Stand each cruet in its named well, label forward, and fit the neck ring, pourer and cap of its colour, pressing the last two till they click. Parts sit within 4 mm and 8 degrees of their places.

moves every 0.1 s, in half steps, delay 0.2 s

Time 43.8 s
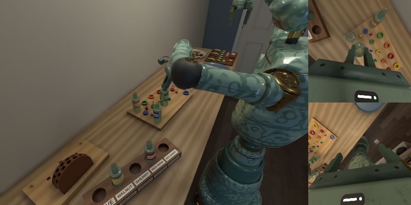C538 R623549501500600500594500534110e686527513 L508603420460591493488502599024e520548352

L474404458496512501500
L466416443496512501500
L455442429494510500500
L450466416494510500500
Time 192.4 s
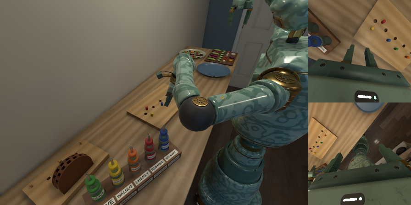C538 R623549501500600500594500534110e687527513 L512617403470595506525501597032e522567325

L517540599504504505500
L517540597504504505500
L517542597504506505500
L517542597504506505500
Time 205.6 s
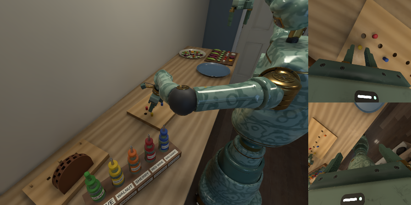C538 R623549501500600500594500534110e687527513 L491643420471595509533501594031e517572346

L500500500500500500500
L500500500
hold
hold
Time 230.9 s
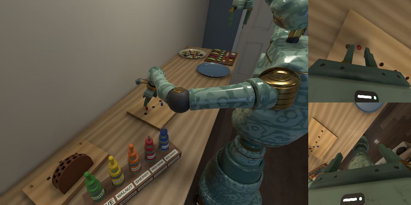C538 R623549501500600500594500534110e687527513 L483644436471595510534500594031e518582361

hold
L500500500
L500512500
L500524500
L502534499
L502538499500500500497
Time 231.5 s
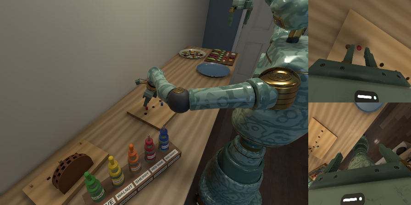C538 R623549501500600500594500534110e687527513 L483645436471595510534500594031e518583361

L500530500500500500497
L500518500
L502508499
hold
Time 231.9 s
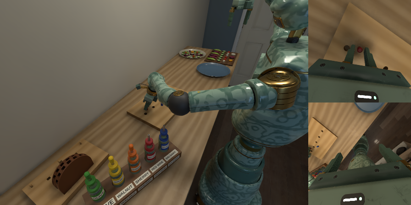C538 R623549501500600500594500534110e687527513 L483653436471595510533500594028e519587362

hold
L500498500
hold
L500500500500500500472
hold
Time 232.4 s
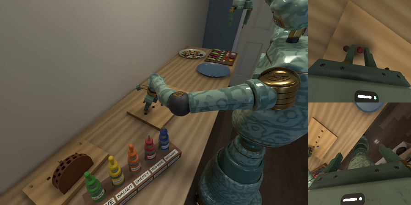C538 R623549501500600500594500534110e687527513 L483654436471595510534500594028e519587362

hold
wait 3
L502482493500498500500
L503462481500494500500
L502448454500488500500
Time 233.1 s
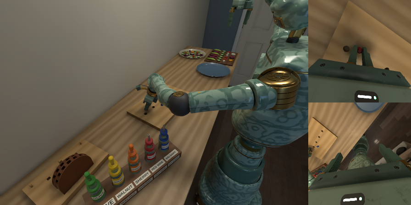C538 R623549501500600500594500534110e687527513 L483654436471595510534500594015e519587362

L504442426500482500500
L506440411499478498500
L507444405499478498500
L507446405499478498500
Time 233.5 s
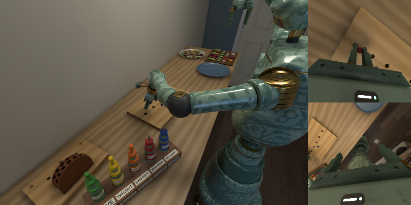C538 R623549501500600500594500534110e687527513 L484644427470595508526500597015e518582353

L507446405499478498500
L507446405499478498500
L507448405500478500500
L506448403500478500500
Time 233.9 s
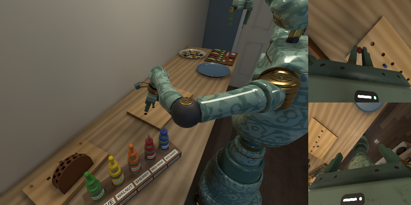C538 R623549501500600500594500534110e687527513 L485632407469595503510500600015e519575334

L506448403499478498500
L506448401499478498500
L508450400499478498500
L508450400499478498500
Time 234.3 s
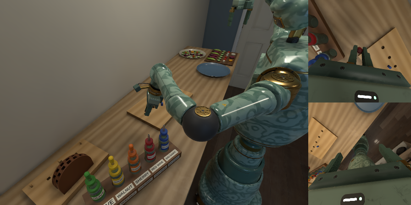C538 R623549501500600500594500534110e687527513 L486621387469595499494499600015e525570318

L508452400498478499500
L506456401498476501500
L507462407500478500500
L505474422499482498500
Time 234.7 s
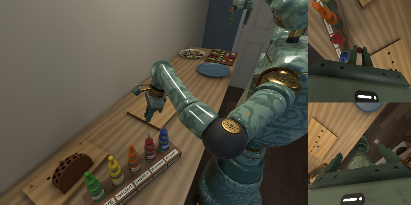C538 R623549501500600500594500534110e687527513 L488611366470595494478499598015e534568304

L504488441499488498500
L501504466
L501514487
L501516498
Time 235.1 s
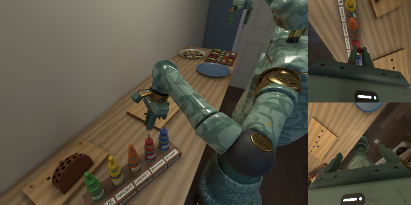C538 R623549500500600500594500534110e687527513 L489605349472596491466499594015e543568295

L500514500
L500510500
hold
hold
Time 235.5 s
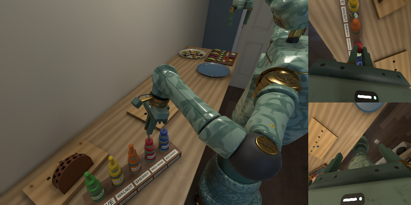C538 R623549501500600500594500534110e687527513 L489609348472596490465499594015e544569294

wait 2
L500506500498500501500
L500510500
L500510500498500501500
L502508499
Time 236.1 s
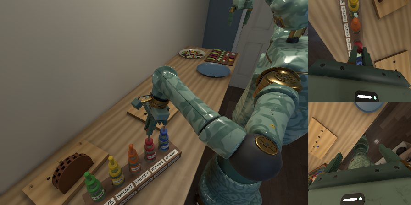C538 R623549501500600500594500534110e687527513 L489610348472595490465500594015e544569294

L502508499
L502508499
L500504500
hold
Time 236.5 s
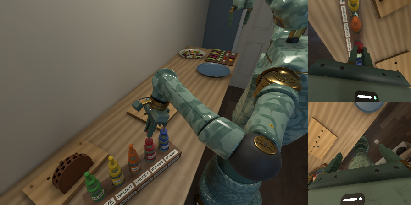C538 R623549501500600500594500534110e687527513 L489611348472595489465501594015e544569294

hold
hold
L500510500
L500520500
L502524499
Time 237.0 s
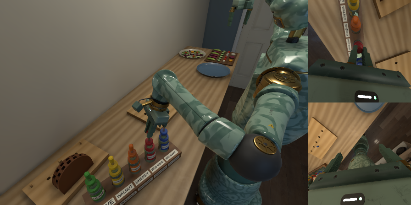C538 R623549501500600500594500534110e687527513 L489612348472595489465501594015e544569294

L502520499
L501524498
L499528498
hold
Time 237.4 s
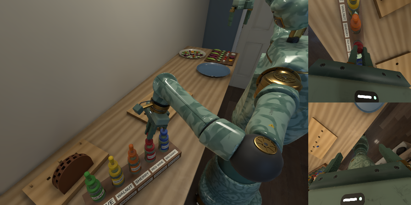C538 R623549501500600500594500534110e687526513 L489615348471595489465500594015e545569293

hold
L499510498
L499504498501500498515
L499502498
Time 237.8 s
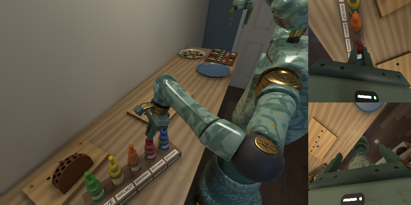C538 R624549501499600500594500534110e687527513 L489616348471595489465500594015e545569293

hold
hold
L501494502
L500480500
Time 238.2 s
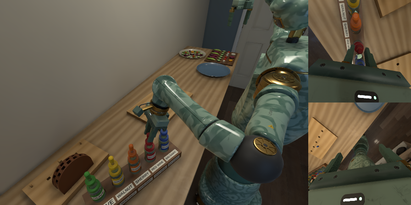C538 R623549501500600500594500534110e687527513 L489616347471595489465500594030e545569293

L501462504
L505450526499504498503
L511450553499508498500
L514476581499512498500
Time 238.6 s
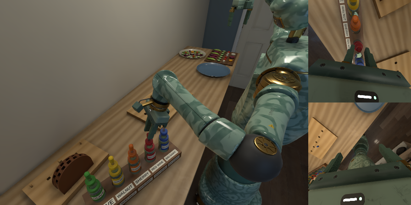C538 R623549500500600500594500534110e687526513 L489611348472595490466500594030e544569294

L519504597501512498500e450488551
L520524600501510496500e450488558
L520530600501510496500
L519534598501510498500
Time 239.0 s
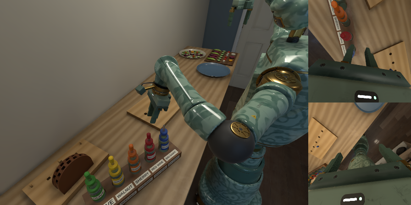C538 R623549501500600500594500534110e687526513 L492608366473596492473501596033e536567302

L521534598501510498500
L520536596501510498500
L520538596503510497500
L518538595503508497500
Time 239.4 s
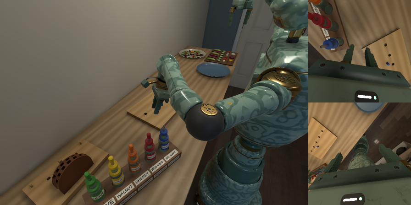C538 R623549501500600500594500534110e687526513 L497616390474596494481501598033e523568322

L518540595501508498500
L520540594501510498500
L520540594501510498500
L519540592501510498500
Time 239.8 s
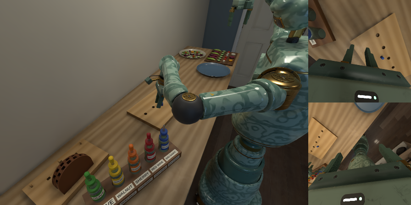C538 R623549501500600500594500534110e687526513 L500624408476597496486501599033e519571335

L517544593501510498500
L517544593501510498500
L516544589502510499500
L516544579502508499500
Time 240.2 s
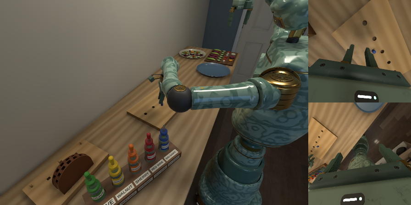C538 R623549501500600500594500534110e687526513 L505633428478598497494501600033e517576354

L512540565500506500500
L507530542
L504520522
L502512506502500499500
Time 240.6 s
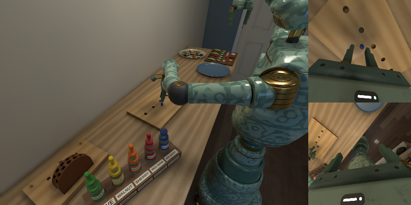C538 R623549501500600500594500534110e687526513 L508642444479598498499502600033e520581371

L498506501
hold
hold
hold
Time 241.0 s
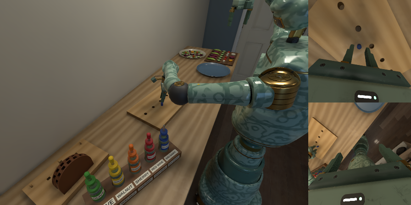C538 R623549501500600500594500534110e687527513 L508644445479598499499501600033e521584374

L502512499500500500497
L499526498
L499536498
L500538500
L502530499
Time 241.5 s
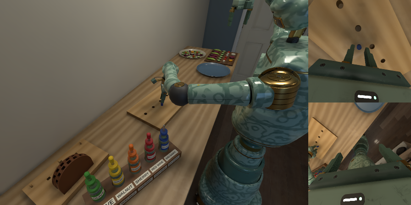C538 R623549501500600500594500534110e687527513 L508648445479598499499501600030e521586374

L502520499
L500510500500500500497
hold
hold
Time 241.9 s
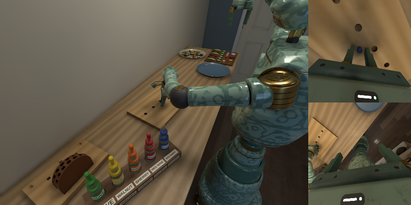C538 R623549501500600500594500534110e687527513 L508654446479598499499501600030e522589374

L501500498501500502473
hold
L499500498500500500500
hold
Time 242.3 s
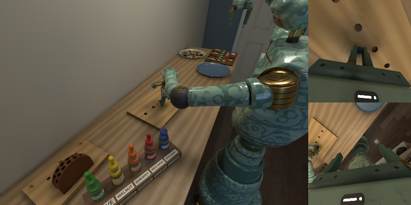C538 R623549501500600500594500534110e687527513 L508654446479598499499501600015e522589374

hold
hold
L500482494
L499462482
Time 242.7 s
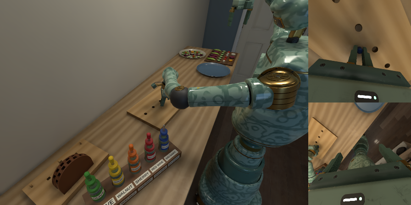C538 R623549501500600500594500534110e687527513 L508654445479598499499501600015e522589374

L500446456
L499442430
L497442414
L497444407499500498500
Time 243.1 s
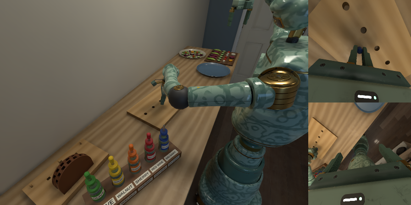C538 R623549501500600500594500534110e687527513 L508646439479598499499501600015e520585369

L497444407
L498446409
L497446405
L497448405
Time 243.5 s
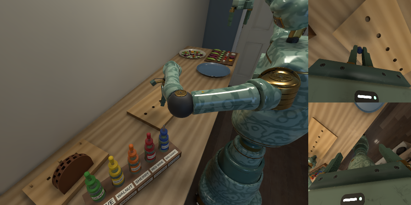C538 R623549501500600500594500534110e687527513 L507634420479598500499500600015e517578350

L497448405
L497448405500500500500
L497448405
L497450405
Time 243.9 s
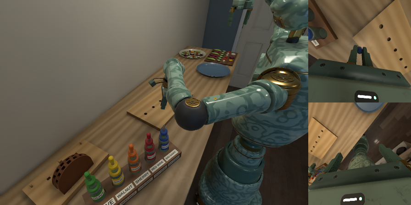C538 R623549501500600500594500534110e687527513 L506623400479598500499500600015e520572330

L496450404
L495452402
L496456404
L498462409
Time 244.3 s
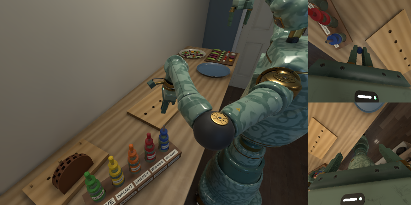C538 R623549501500600500594500534110e687527513 L505612380479598500499500600015e529568311

L498474426
L498488442
L499504467
L499514488
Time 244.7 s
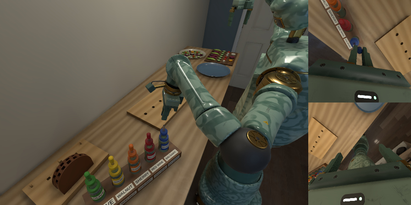C538 R623549500500600500594500534110e687527513 L505606363479598500499500600015e541568297

L499518498
L500514500
L500508500
L500504500
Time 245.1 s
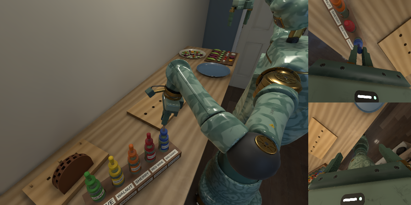C538 R623549501500600500594500534110e687527513 L504609360479598500499500600015e544569294

hold
hold
hold
L501504498
L501508498
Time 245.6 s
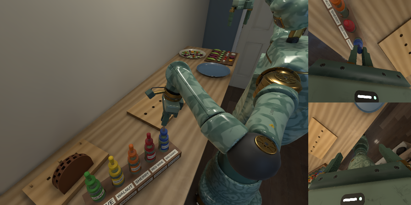C538 R623549501500600500594500534110e687527513 L504610360479598500499500600015e544569294

L501510498
L502508499
L500508500
L500508500
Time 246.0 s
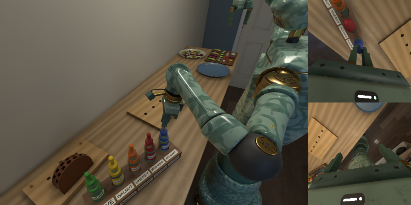C538 R623549501500600500594500534110e687527513 L504611359479598500499500600015e544569294

hold
hold
hold
L502510499
L502520499
